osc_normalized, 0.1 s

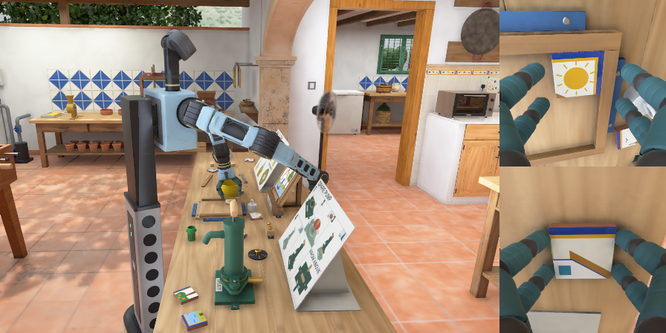R 503 -431 16, 0 0 -100, 92 -40 0, 55, tips 19 -36 131, 19 36 131, -19 36 131, -19 -36 131. L 314 -20 61, 18 -8 -98, 89 -41 20, 66, tips 19 41 131, 19 -41 131, -19 -41 131, -19 41 131. Base. Camera -438 -1548 706, 47 84 -29, 87 -49 1

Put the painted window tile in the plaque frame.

[0.000, 0.000, 0.000, 0.000, 0.000, 0.000, 0.32, 0.000, 0.026, -0.006, 0.000, -0.038, -0.009, 0.000, -0.040, -0.011, 0.000, 0.035, -0.011, 0.018, 0.103, 0.086, 0.004, 0.014, 0.056, -0.20, 0.000, 0.000, 0.000, 0.000, 0.000, 0.000, 0.000, 0.000, 0.000, 0.000, 0.000, 0.000, 0.000, 0.000, 0.000]
